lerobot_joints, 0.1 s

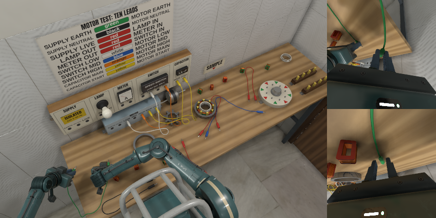R joints 89 -13 -110 71 62 -86 115, 505 91 25, 52 -25 -81, 41 91 -1, 26. L joints 101 65 -109 101 105 -47 -22, 527 252 105, 37 -45 -81, 79 62 2, 12. Torso joints 365. Base. Camera -76 72 1288, 50 -27 -83, -48 -88 -1
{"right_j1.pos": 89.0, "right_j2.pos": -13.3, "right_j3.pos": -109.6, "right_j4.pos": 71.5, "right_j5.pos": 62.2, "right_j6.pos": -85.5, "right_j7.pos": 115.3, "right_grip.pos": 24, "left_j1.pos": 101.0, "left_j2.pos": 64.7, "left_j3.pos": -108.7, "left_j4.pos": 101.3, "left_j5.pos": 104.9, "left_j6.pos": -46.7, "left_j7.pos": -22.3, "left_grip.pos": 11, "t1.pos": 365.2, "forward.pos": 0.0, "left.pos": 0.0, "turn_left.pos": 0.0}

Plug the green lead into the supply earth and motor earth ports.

{"right_j1.pos": 88.5, "right_j2.pos": -13.4, "right_j3.pos": -109.9, "right_j4.pos": 70.5, "right_j5.pos": 61.8, "right_j6.pos": -84.9, "right_j7.pos": 114.8, "right_grip.pos": 24, "left_j1.pos": 101.0, "left_j2.pos": 64.7, "left_j3.pos": -108.7, "left_j4.pos": 101.3, "left_j5.pos": 104.9, "left_j6.pos": -46.7, "left_j7.pos": -22.3, "left_grip.pos": 0, "t1.pos": 365.2, "forward.pos": 0.0, "left.pos": -0.1, "turn_left.pos": 0.0}
